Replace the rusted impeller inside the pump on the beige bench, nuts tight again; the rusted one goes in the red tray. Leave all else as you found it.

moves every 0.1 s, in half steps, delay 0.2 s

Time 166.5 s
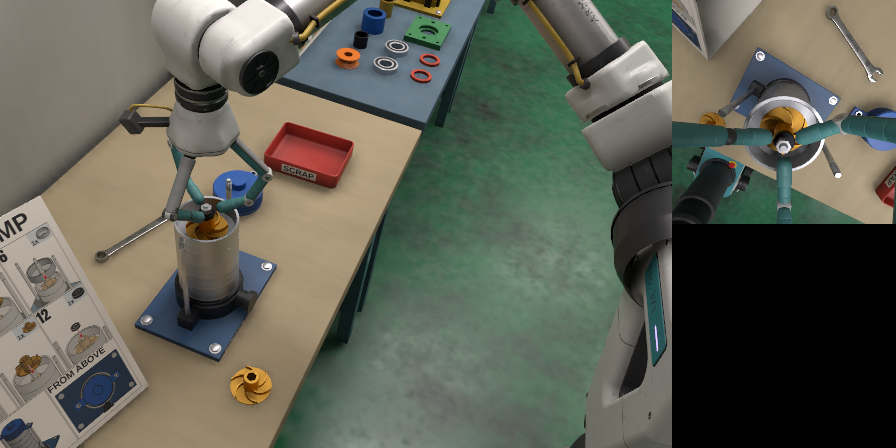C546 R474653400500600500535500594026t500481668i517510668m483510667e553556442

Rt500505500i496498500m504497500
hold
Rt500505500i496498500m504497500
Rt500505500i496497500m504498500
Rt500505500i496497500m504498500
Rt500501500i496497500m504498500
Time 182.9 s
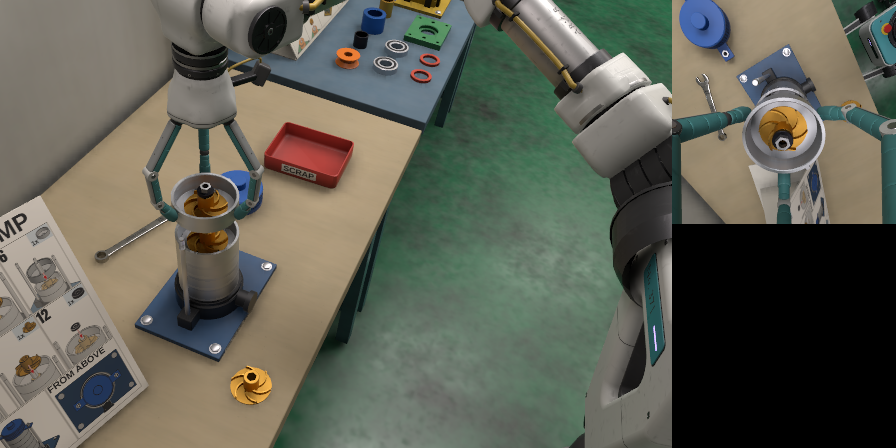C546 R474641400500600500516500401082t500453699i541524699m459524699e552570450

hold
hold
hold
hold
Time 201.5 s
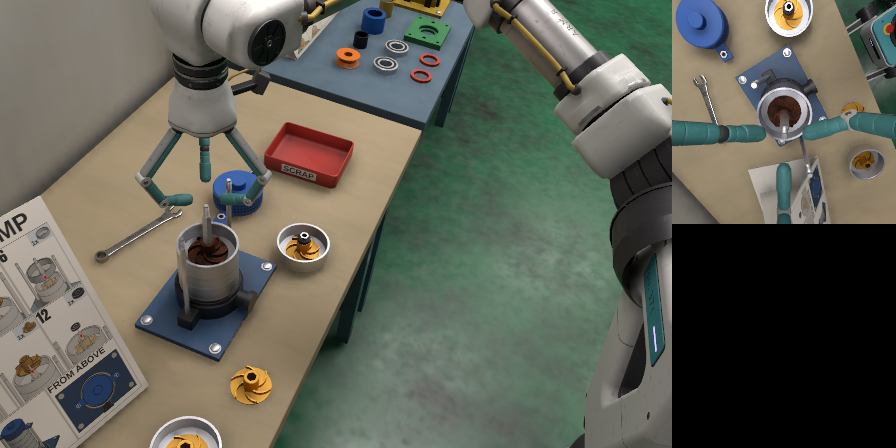C546 R474646400500600500516500401040t500473668i523513668m478513668e552571450

R501514496t500505498i494497498m506497498
R501514496t500501499i499500499m501499499
R501512498t500500501i500500501m499500501
R501510498
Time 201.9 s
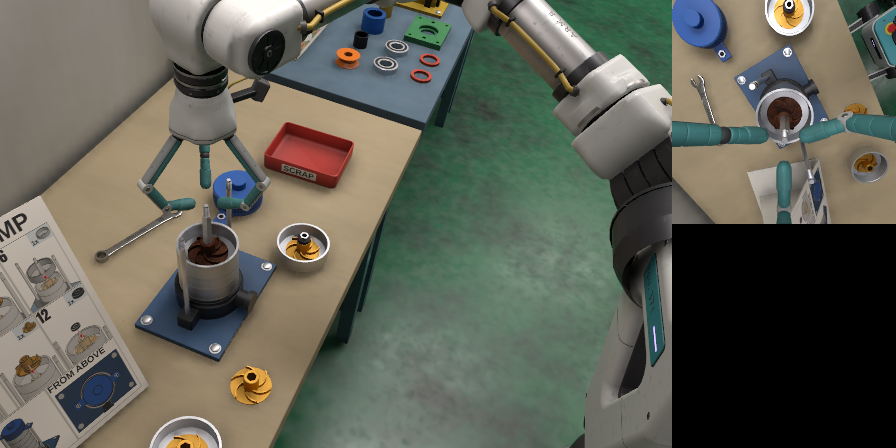C546 R474649400500600500516500401031t500478666i519511666m482511666e551573451

R501506498i501500501m499501501
R501504498
R501504498
hold
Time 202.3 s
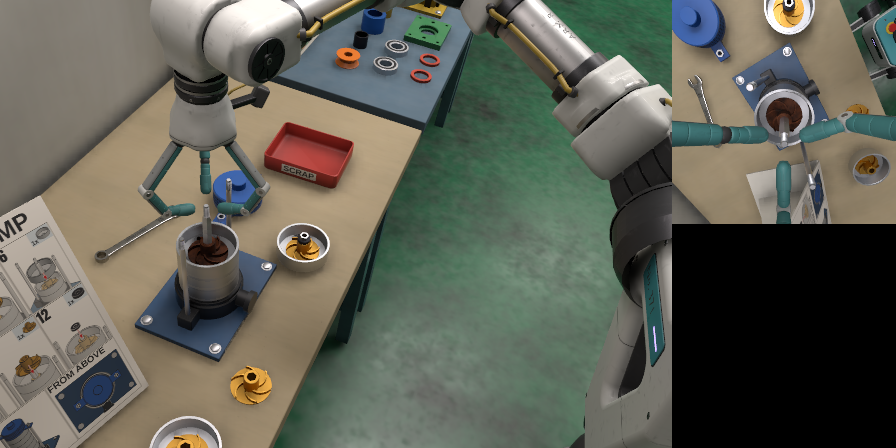C546 R474651400500600500516500401034t500476668i520512668m480512668e551574451

R501502498
hold
hold
hold
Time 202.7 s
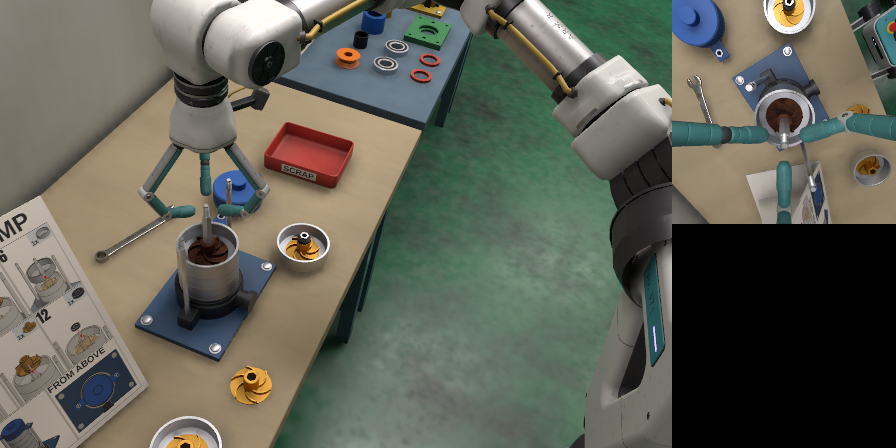C546 R474652400500600500516500401035t500476668i521512668m480512668e551574451

R503520497
R503542497e497518505
R501564498e493528504
R501574498e493532506
R501566498
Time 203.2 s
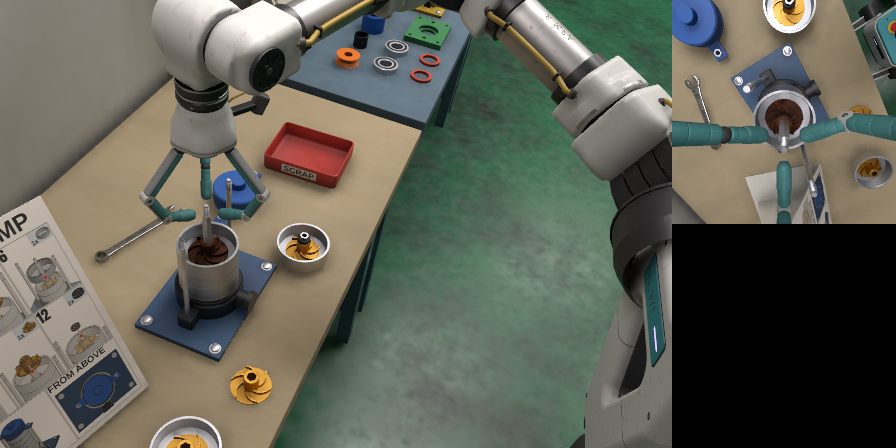C546 R475655400500600500516500401035t500476668i521512668m480512668e551575451

R501556498
R501542498
R501534498
R501522498
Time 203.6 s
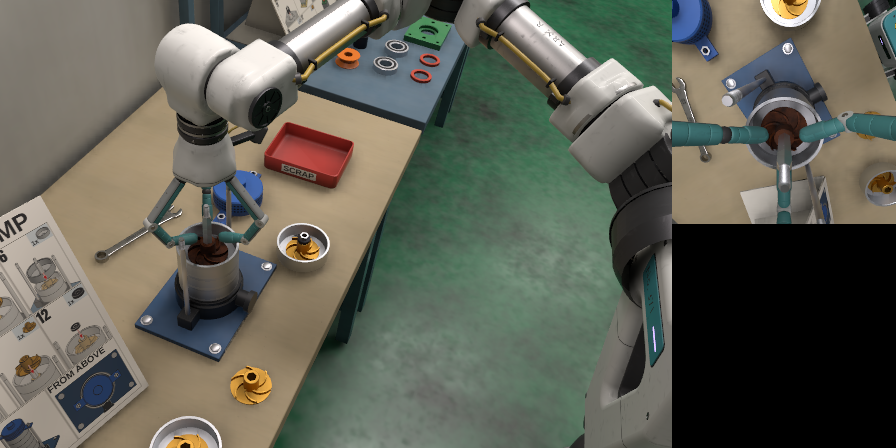C546 R475666400500600500516500401035t500476668i521512668m480512668e550580452

hold
R501502498
Rt500503500i497499500m503498500
Rt500509500i493496500m507496500
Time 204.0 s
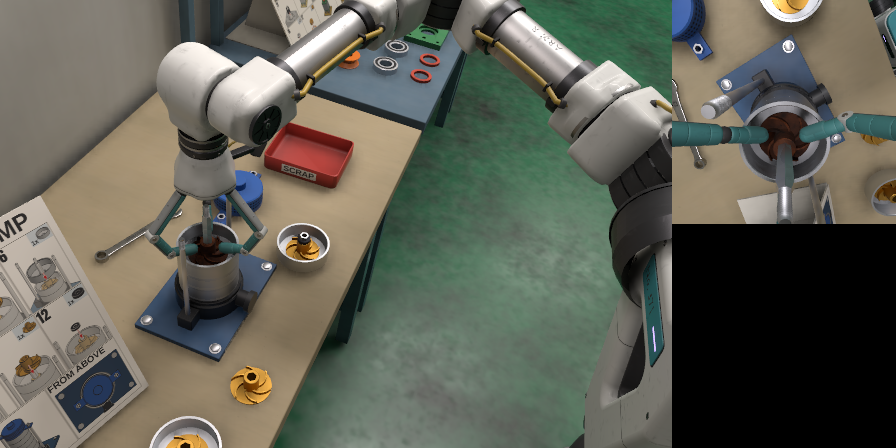C546 R474671400500600500516500401035t500476668i521512668m480512668e549582452

Rt500512500i489494500m510494500
Rt500501499i499499499m502499499
Rt500503497i496497497m505497497
Rt500507494i491495493m510494493
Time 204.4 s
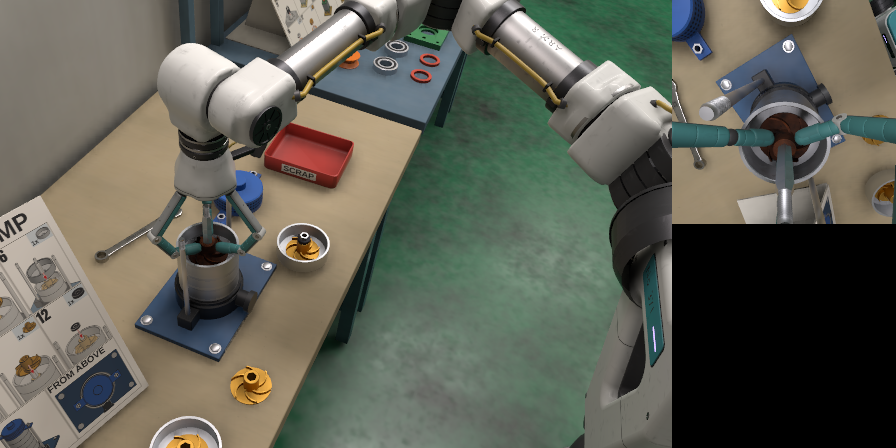C546 R474671400500600500516500401020t500485668i514508668m485508668e549583452

Rt500509495i489494494m511493493
Rt500506497i492496496m509495495
Rt500505498
hold
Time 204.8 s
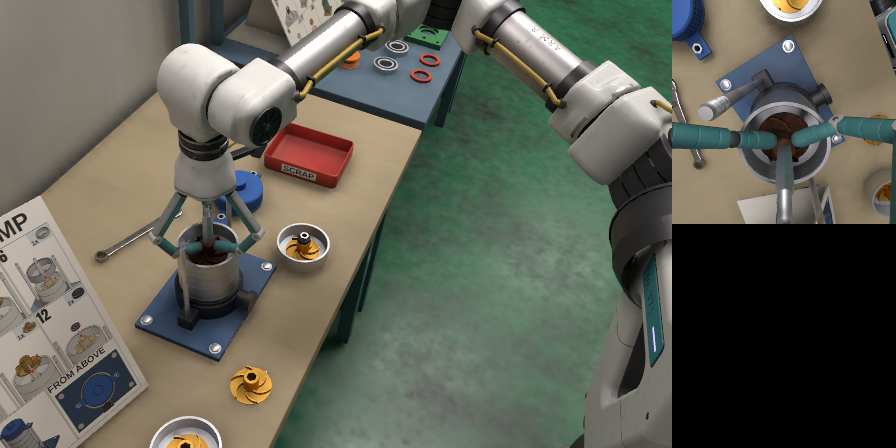C546 R475671400500600500516500401017t500486665i513507666m486508667e549583452

Ri492496496
hold
Rt500506497i491496496m510495495
R501492498
R501484498
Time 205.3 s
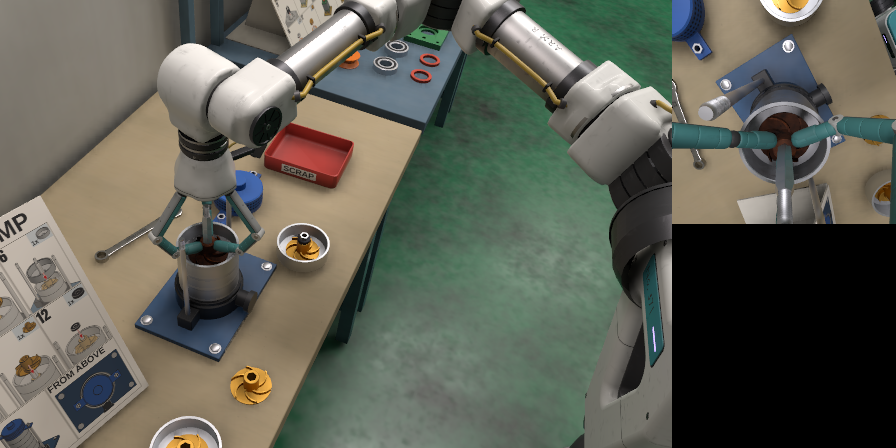C546 R474671400500600500516500401017t500486666i513507666m486508667e549583452

R501470498i490495495m511494494
R501454498
R501436498
R501422498e507464496
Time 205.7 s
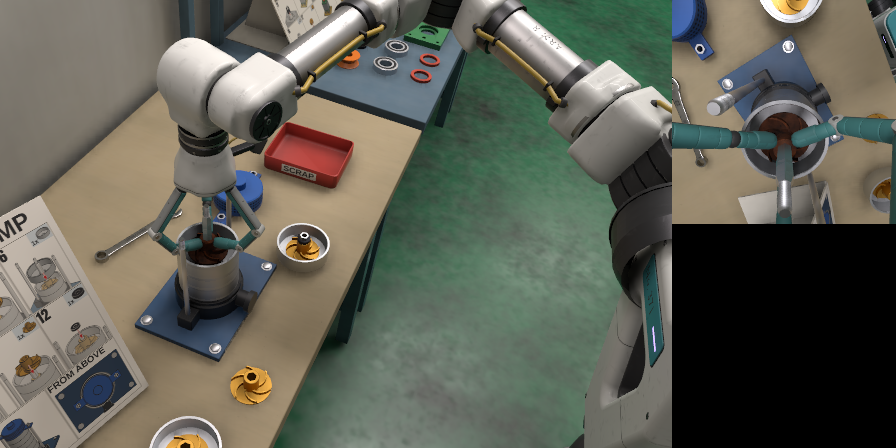C546 R474668400500600500516500401017t500486666i513507666m486508667e549582452

R501416498t500507496i489495494m512494493
R501412498t500508496i488494494m513494493
R501416498
R501424498i488494493
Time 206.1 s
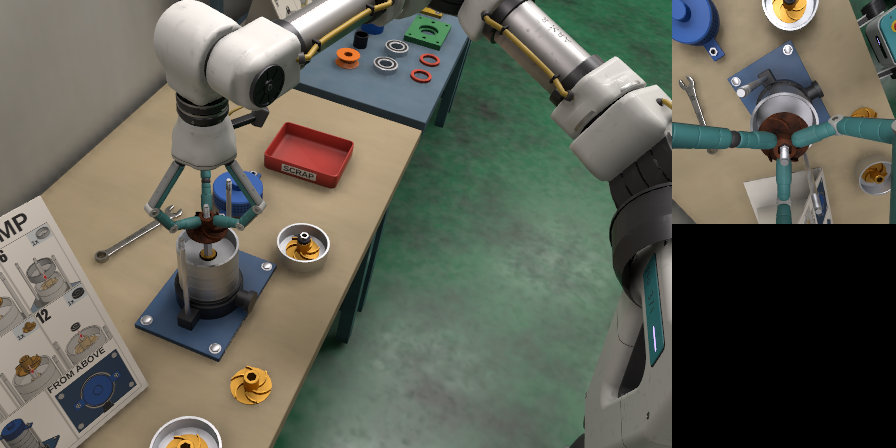C546 R474657400500600500516500401017t500486665i513507666m486508667e551577452

R503442497
R501464496
hold
hold
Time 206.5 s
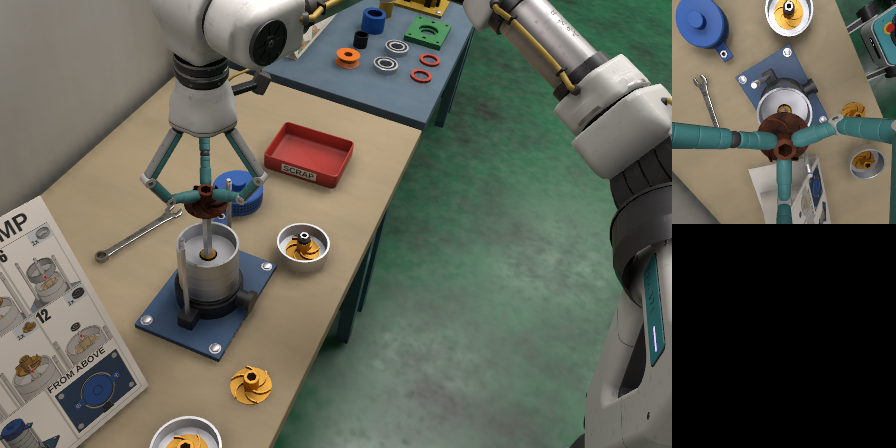C546 R475645400500600500516500401017t500487665i513507666m487508667e552572451

hold
hold
R506484507e509492504
R511474520
R524474548
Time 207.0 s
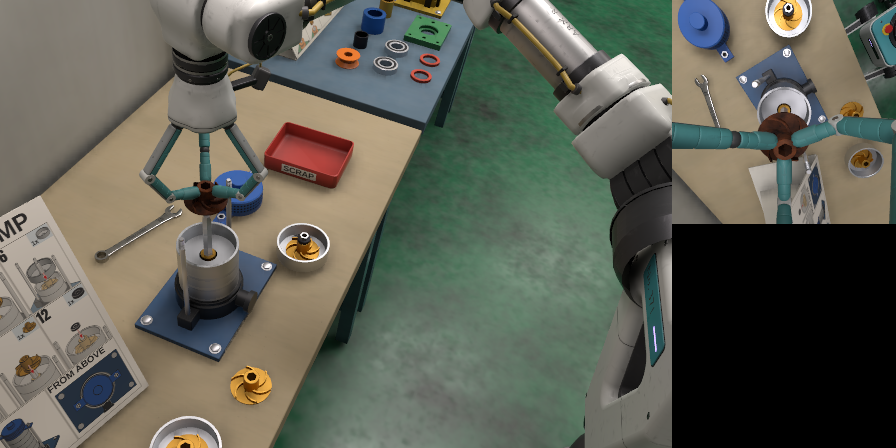C546 R474644400500600500516500401017t500487665i513507666m487508667e552571450

R534484574
R545492604e571514557
R554498623t500507497i487495493e583520563
R558506632e589526563
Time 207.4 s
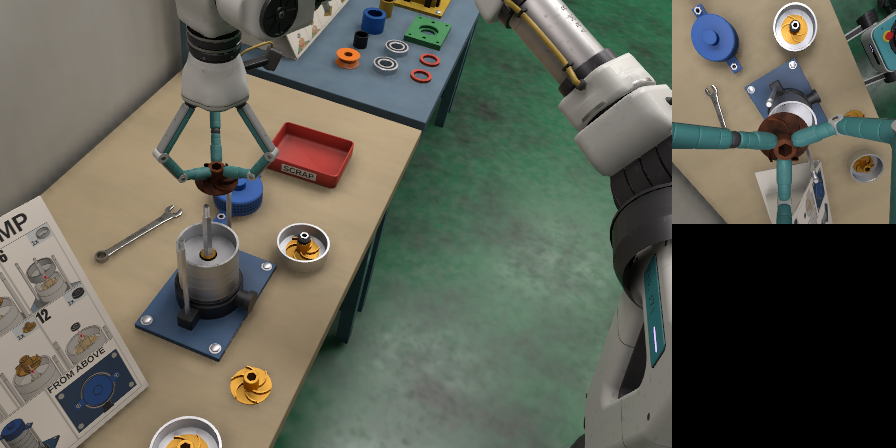C546 R478641409500600500516500401017t500487665i513507666m487508667e557570454

R560518632e588534559
R558536630e585542554
R556554624e581548549
R554562623e578552543
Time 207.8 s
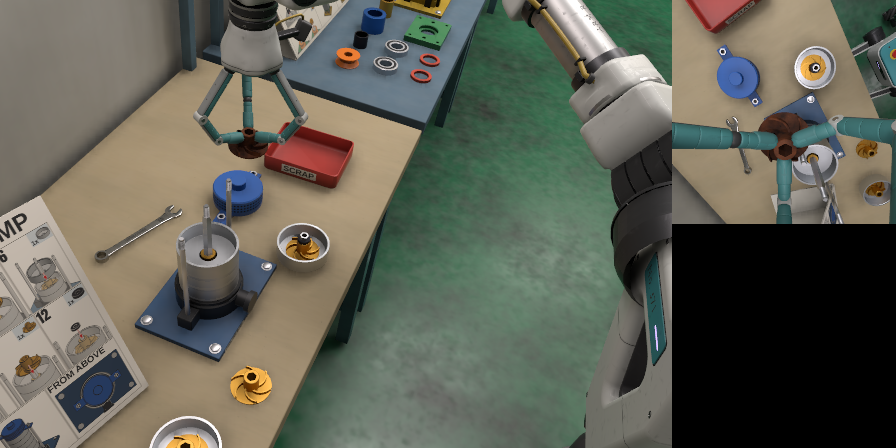C546 R487643431500600499516500401017t500487665i513508666m486508667e571574464

R553566621e577550537
R553568621e573550532
R553568621e568546527
R553568621e565544522
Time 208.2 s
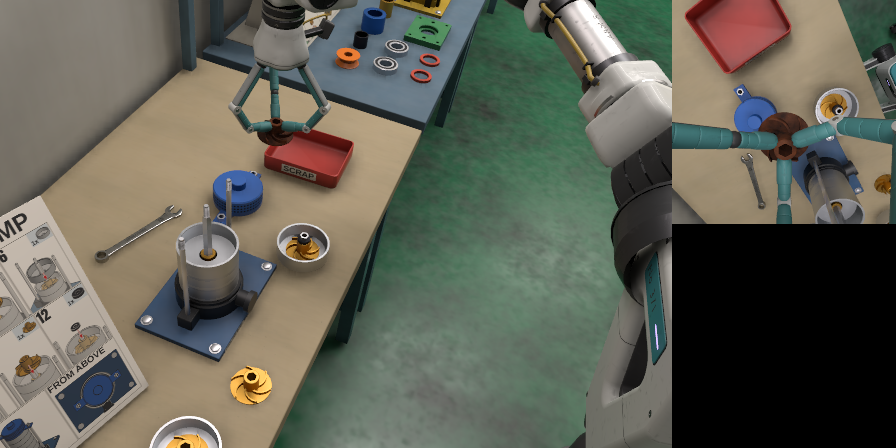C546 R496654452500600499516499401017t500487665i513508666m486508667e584582472

R553568621e558540517
R552564615t500506497i487495492m514493492
R546558606
R539548585
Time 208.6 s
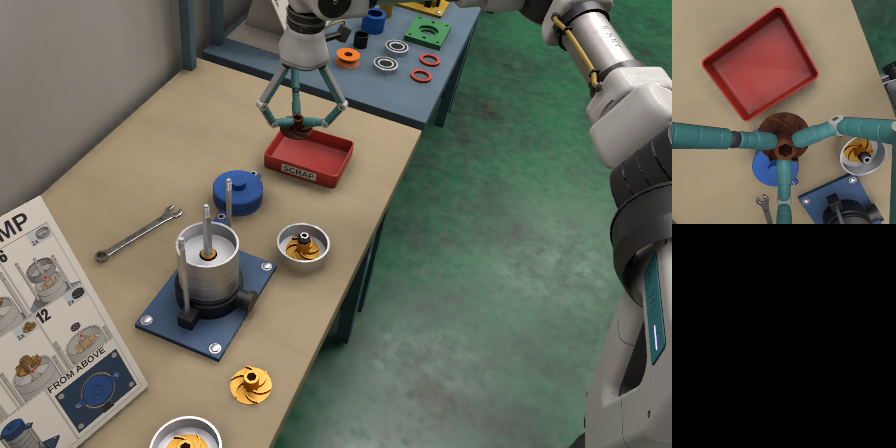C546 R504666472500600499516499401017t500487665i513508666m486508667e595589476

R529534561
R518518535
hold
hold
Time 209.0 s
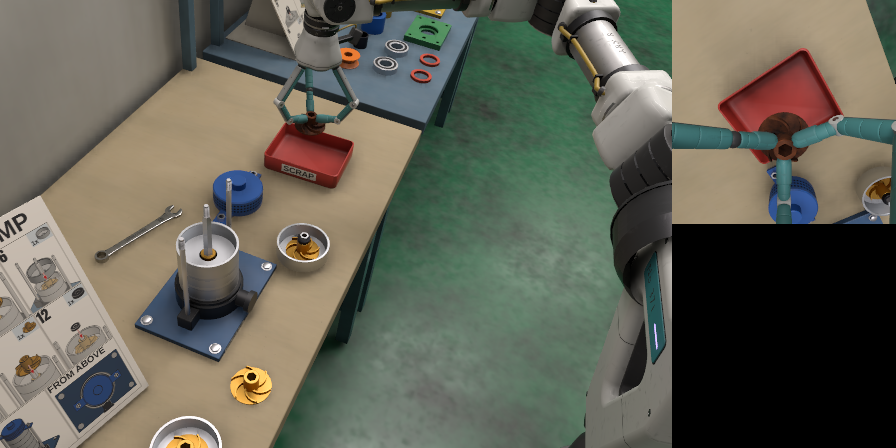C546 R510674486500600499516499401017t500487665i513508666m486508667e602594477

hold
hold
R501516498
R501536498
R501554498
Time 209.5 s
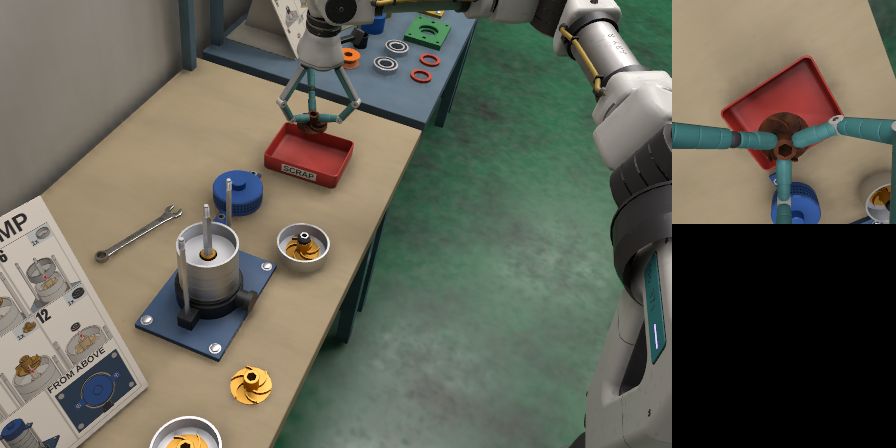C546 R510674488500600500516500401017t500487665i513508666m486508667e603594478

R501558496
R503554495m514494491e492510500
R501548498
R501544498
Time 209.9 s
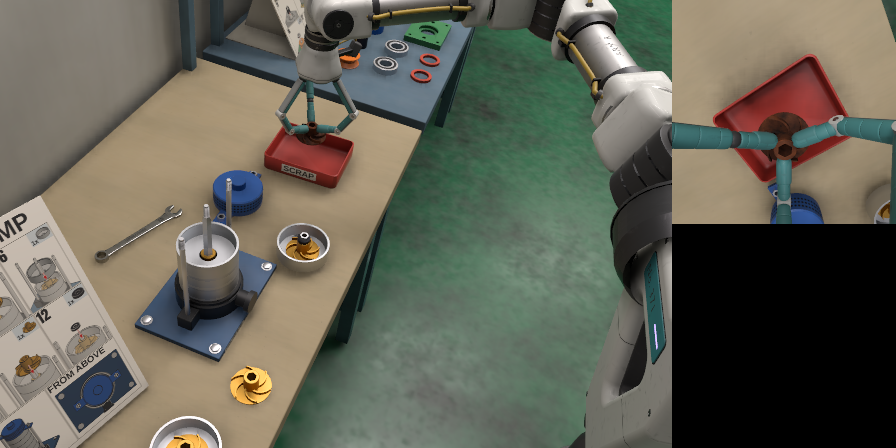C546 R511682488500600500516500401017t500487665i513508666m486508667e602596478

R501542498
R501540498
R501534496
R503524495
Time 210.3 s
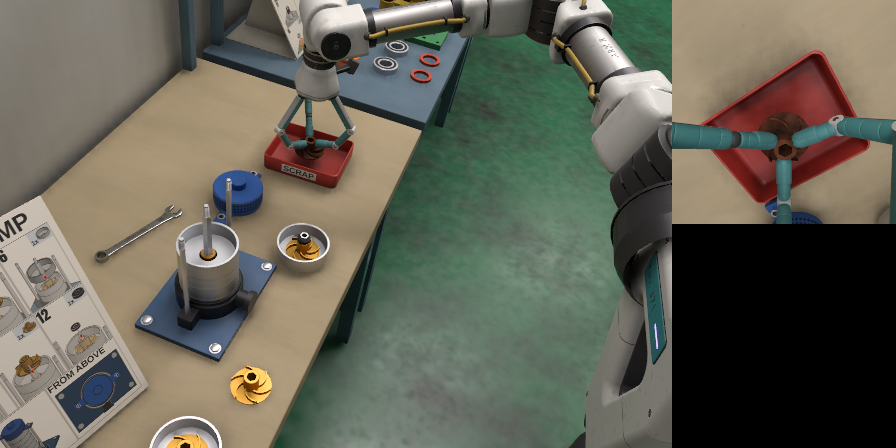C546 R511691488500600500516500401017t500487665i513508666m486508667e601598478

R501510498
hold
Rt500506498i486495492m515495492
R501496498
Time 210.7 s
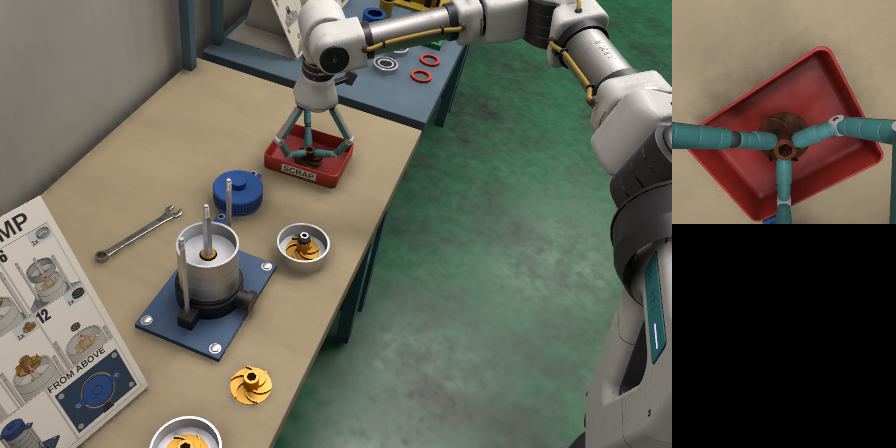C546 R511696488500600500516500401017t500487665i513508666m486508667e600599478

hold
Rt500503498i493497496m508497496
Rt500500499i499500500m500499500
Rt500499499i501500500m499500500
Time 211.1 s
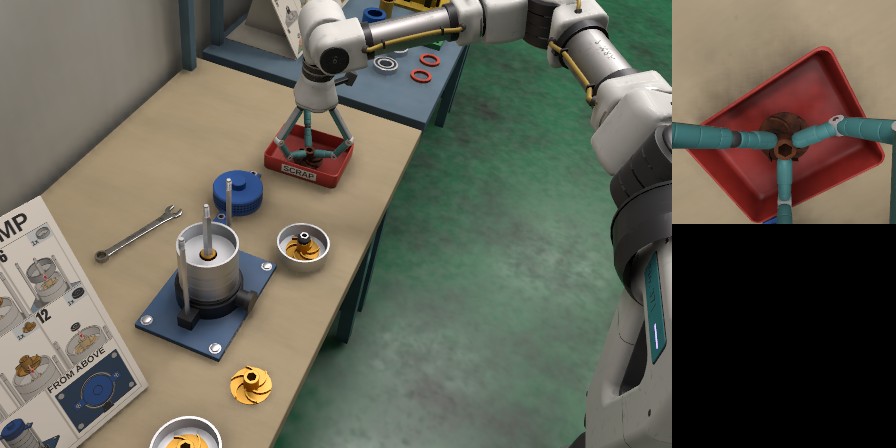C546 R511696488500600500516500401017t500486666i513508666m487509667e600599478

Rt500499500i501501500m498500500
Rt500498500i502501500m498501500
Rt500497500i502501500
Rt500493501i505503500m495503500
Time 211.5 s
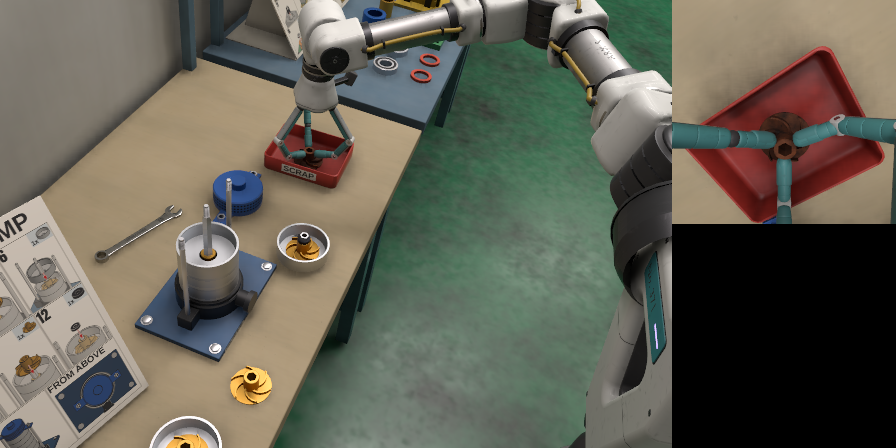C546 R511696488500600500516500401021t500485666i515509667m485509667e600599478

hold
Rt500495501
Ri502501501
hold
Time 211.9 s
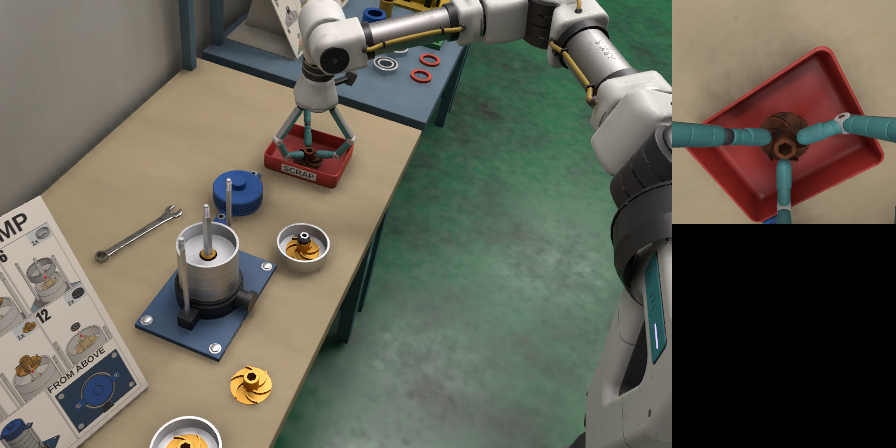C546 R511696488500600500516500401031t500478667i519511667m480511667e600599478

hold
R501472498
R501444496
R499412488
R497398472e510472500
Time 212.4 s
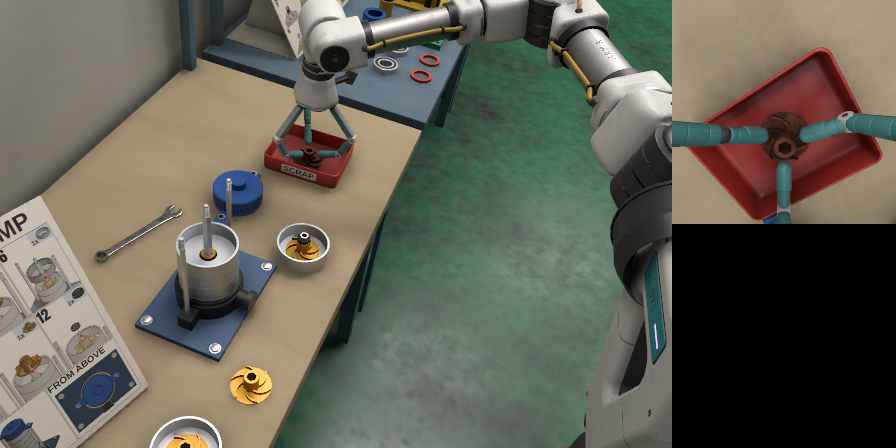C546 R511694488500600500516500401035t500476667i521512668m479512667e600599478

R493400438e501468498
R490408404t500500501
R486414378
R484418364
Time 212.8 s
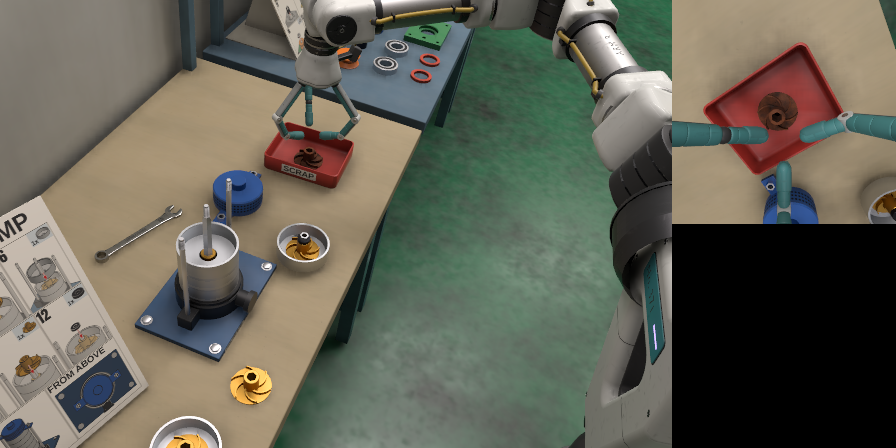C546 R510679482499600500516500401035t500476667i521512668m479512667e602595478

R483418358
R484418356
R484418354e451454483
R482418354e442448479
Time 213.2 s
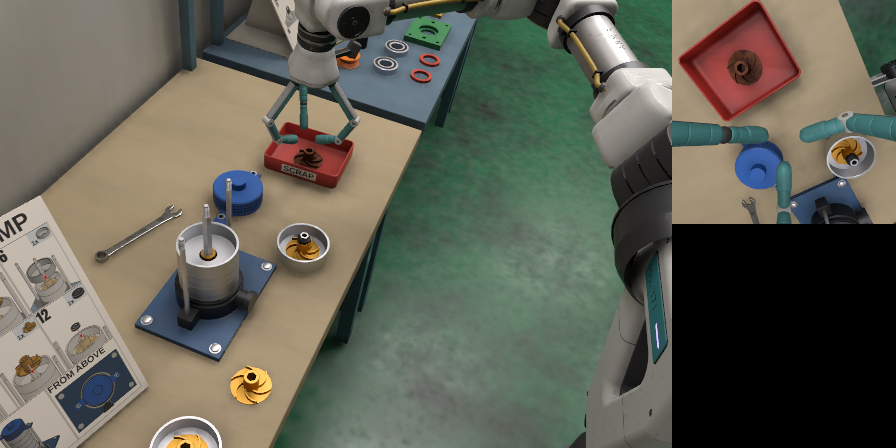C546 R507665460500600501516501401035t500476668i521512668m479512667e599591477

R482418356e436444474
R484420356e438446472
R483424352e428446464
R485434349e426444458
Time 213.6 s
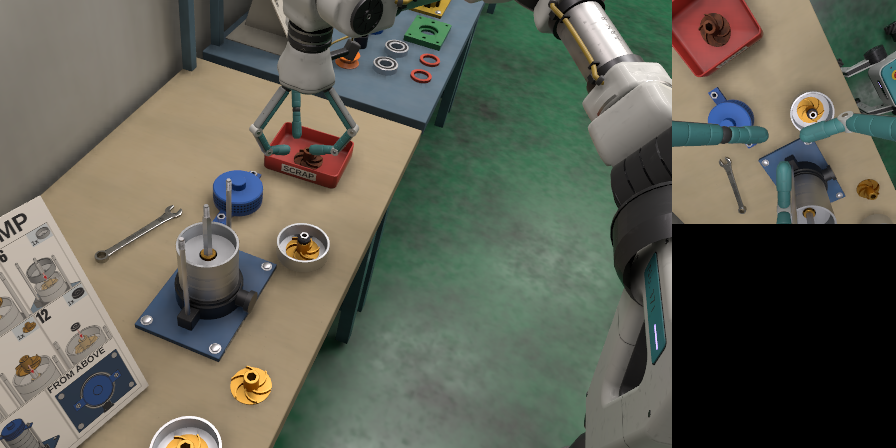C546 R504652437500600501516501401035t500476668i521512668m479512667e589583473

R482452344
R483472340
R482486336e407462438
R480496336e406468432
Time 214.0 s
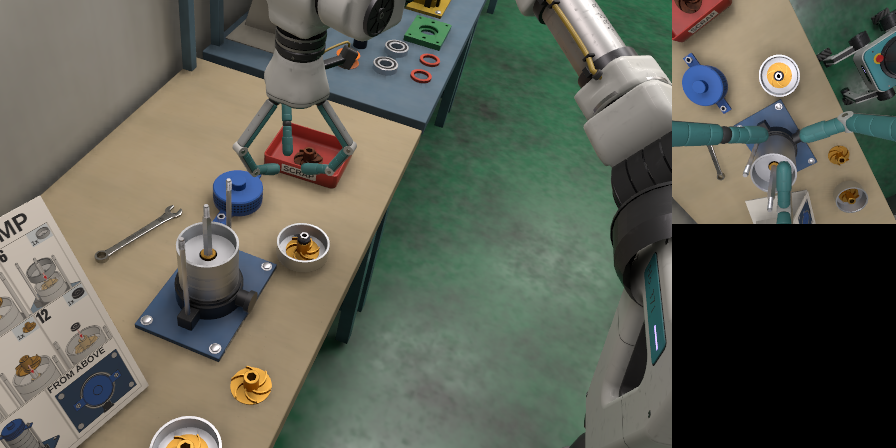C546 R501642412500600501516501401035t500476668i521512668m479512667e577573466

R482506344e409472427
R485520358e416486432
R487556386e427508445
R491592412e435534460
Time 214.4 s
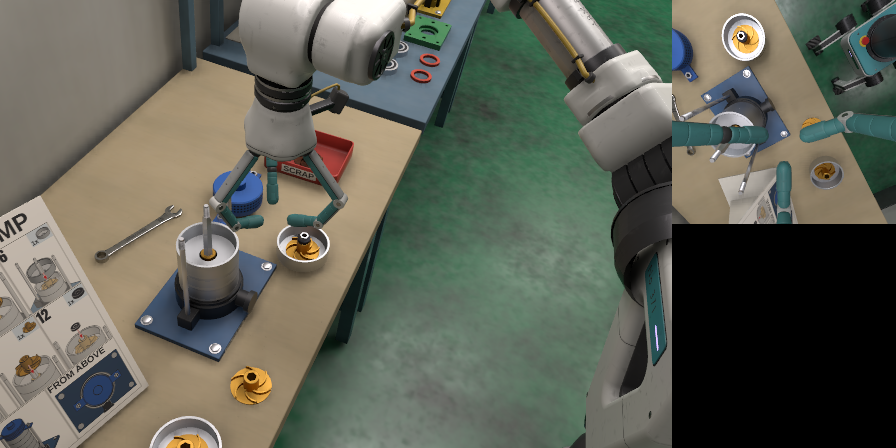C546 R497642386500600501516501401035t500476668i521512668m479512667e560566455

R494624432e439552469
R494640442e441566475
R496644448e444572472
R497638451e448574473
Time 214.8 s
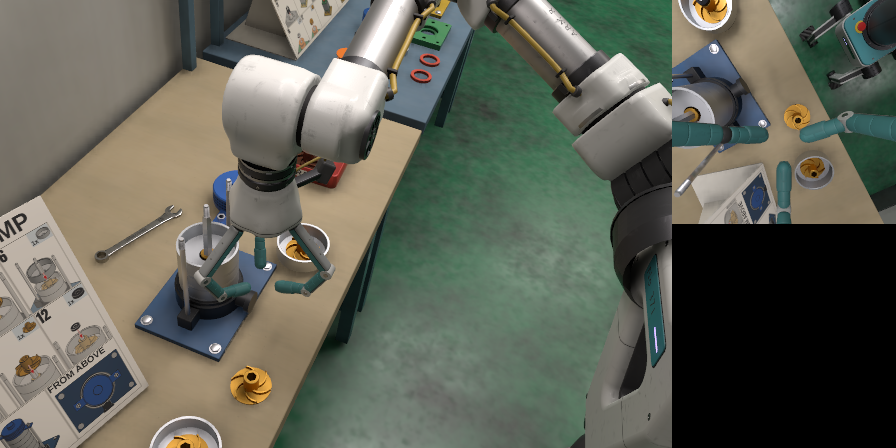C546 R495660370501600501516501401035t500476668i521512668m479512667e545571444

R499612459e460564479
R499582469e472550484
R500546482e486528493
R502522491
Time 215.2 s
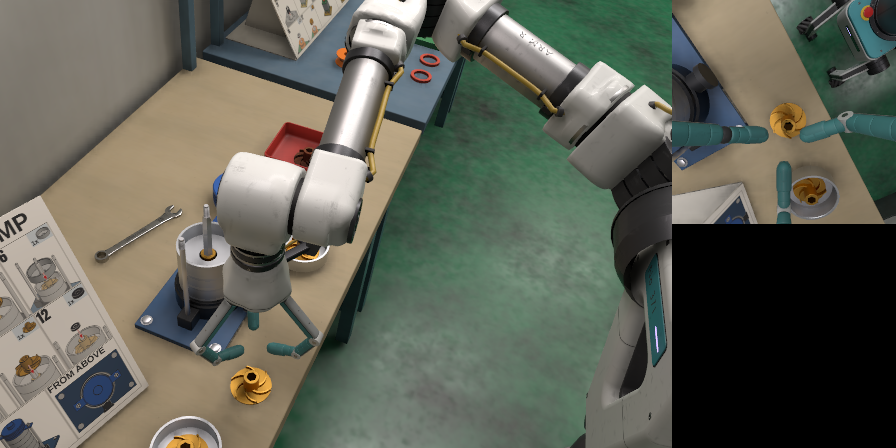C546 R495681363501600500516500401035t500476668i521512668m479512667e538582440

hold
hold
hold
hold
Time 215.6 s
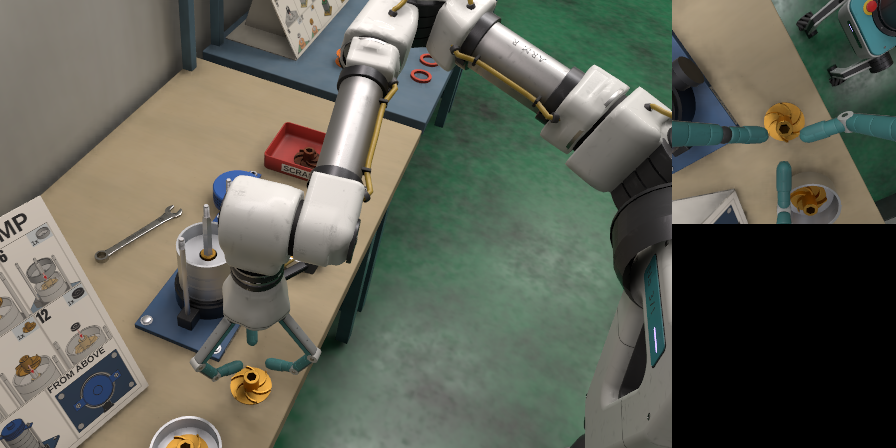C546 R495684362500600500516500401035t500476668i521512668m479512667e537583439

R501510498500516500500
R499522496500534500500
R499536496500552500500
R499544496500558500500
R501544496500548500500
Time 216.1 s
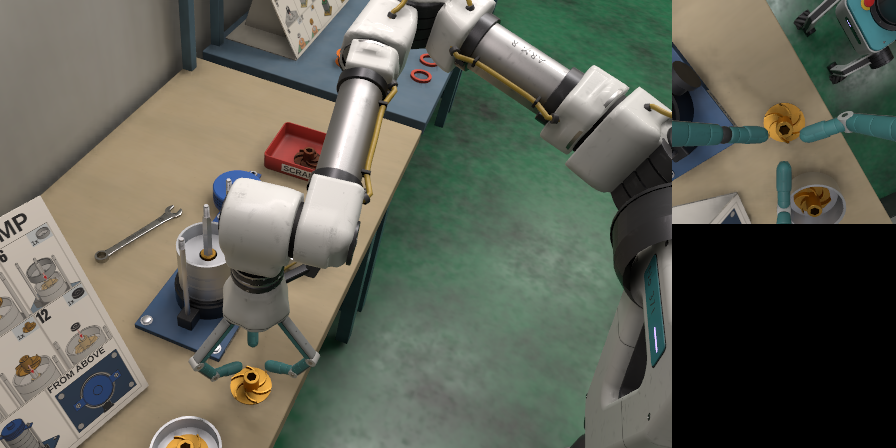C546 R495685362500600500509500400035t500476668i521512668m479512667e536584439

R501538496500530500500
R501534498e495518497
R501530498500506502500t500503500i497498500m502499500
R501520498t500509500i493496500m507496500
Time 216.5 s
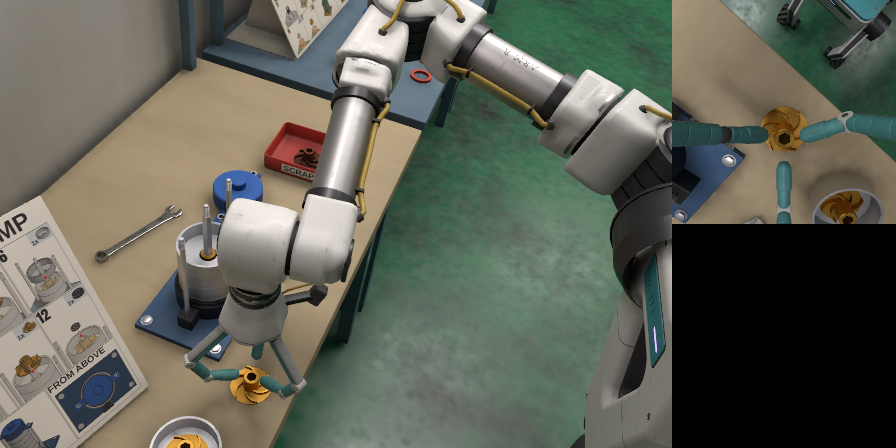C546 R494692362500600500481500402035t500476668i521512668m479512667e535589438

Rt500512500i489494500m510494500
R501504498500500500500t500503500i498499500m503499500
Rt500502498i497498498m503498498
Rt500506495i492495494m507496495
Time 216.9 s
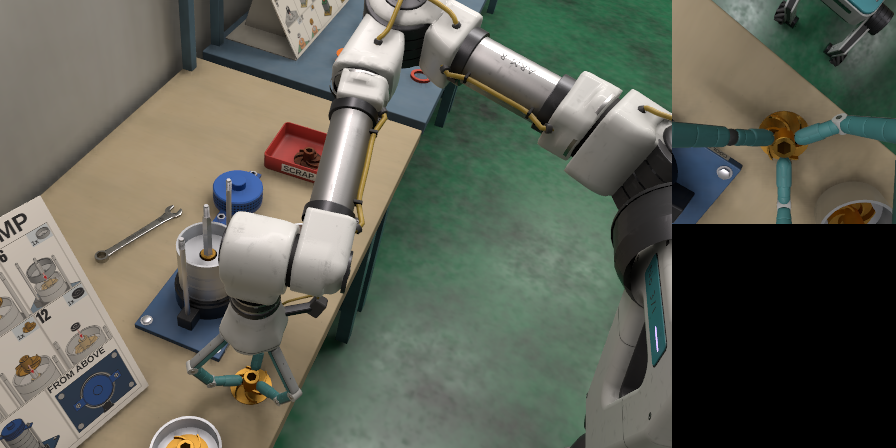C546 R494697362500600500479500402019t500485668i514508668m486508668e534591438

Rt500509494i489493493m510494494
Rt500506496i492496496m508496496
hold
Ri492496496
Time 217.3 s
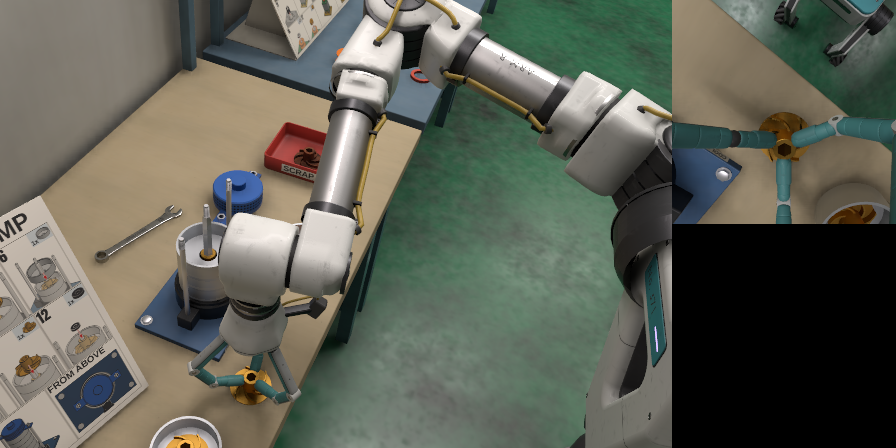C546 R494697362500600500479500402017t500486666i513507666m486508666e534591438

Rt500506497m508495496
hold
Ri491496495m509495495
hold
Ri491495495
R501492498t500507497i490495495m510494495
R501486498
R501472498i490495494m511494494
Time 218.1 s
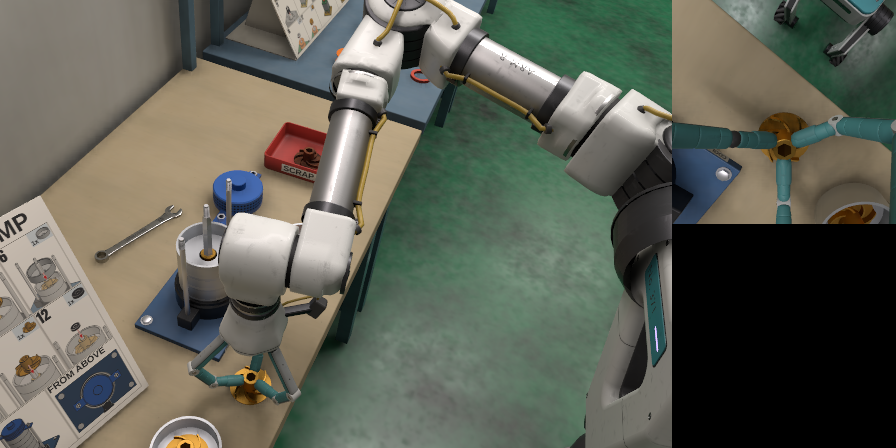C546 R494697362500600500479500402017t500486666i513507666m486508666e534591438

R501458498t500507496i489495494
R500440500
R499424502500498500500t500508496i488494493m512493493
R496404509502496500500t500507496e521446511
